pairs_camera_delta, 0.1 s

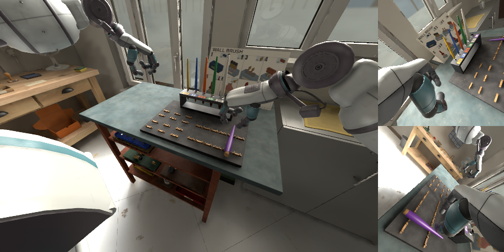R 156 -14 452, 2 58 81, -91 -33 26, 15, tips 21 33 153, 23 83 155, 9 54 93. L -206 -245 605, 0 77 64, -83 35 -43, 9, tips 24 -37 133, 27 -78 135, 9 -54 93. Camera 388, 0 -77 -64

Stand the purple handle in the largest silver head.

R: position x=+3 y=+28 z=+6 rotation rx=-12.0 ry=-1.8 rz=+3.7 grip=+1 thumb thumb_x=+0 thumb_y=+0 thumb_z=+0 index index_x=+0 index_y=+0 index_z=+0 middle middle_x=+0 middle_y=+0 middle_z=+0 | L: position x=+0 y=+0 z=+0 grip=+1 thumb thumb_x=+0 thumb_y=+0 thumb_z=+0 index index_x=+0 index_y=+0 index_z=+0 middle middle_x=+0 middle_y=+0 middle_z=+0
